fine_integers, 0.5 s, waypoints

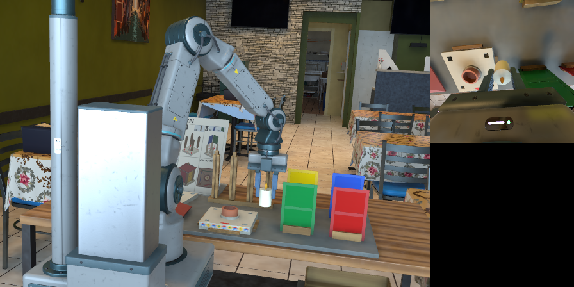R 433 -227 109, 1 0 -100, -2 -100 0, 36. Base. Camera -994 -339 504, 97 18 -17, 20 -98 5
43329,-22690,10862,31386,-341,115,3580,0,0,0

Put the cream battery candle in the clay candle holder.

40550,-13279,12411,31389,-571,113,3175,26,2,3
